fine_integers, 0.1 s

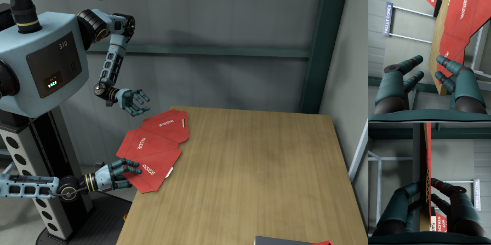R 367 -33 0, 73 68 0, 0 1 100, 0, tips 19 -6 130, 19 7 130, -19 7 131, -19 -5 130. L 244 244 61, 99 -17 -1, -4 -18 -98, 24, tips 19 20 131, 19 -20 131, -19 -20 131, -19 19 131. Base. Camera 863 -663 761, -35 72 -59, 91 41 -5
36664,-3300,7,7512,17433,17337,0,1858,-589,12974,1857,668,13028,-1857,719,13068,-1857,-546,12990,24390,24382,6119,-12845,12604,-14604,2427,1857,2031,13105,1857,-2016,13087,-1857,-1953,13108,-1857,1946,13094,0,0,0

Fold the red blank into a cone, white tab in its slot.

36653,-3303,-25,7532,17448,17335,0,1858,1404,11758,1857,-2345,10892,-1857,-2365,10869,-1857,2358,10972,21881,25543,2207,-11088,13871,-14223,2432,1857,2055,13111,1857,-2060,13110,-1857,-1989,13118,-1857,1984,13104,-8,-5,-1
